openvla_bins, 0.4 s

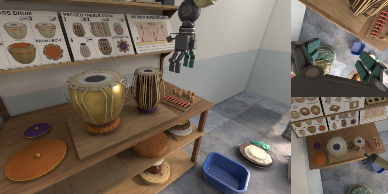R 167 -130 679, -2 89 46, 69 -32 65, 108. Base. Camera 581, 1 -89 -46

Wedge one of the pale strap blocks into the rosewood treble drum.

159 135 187 129 83 113 93 128 128 128
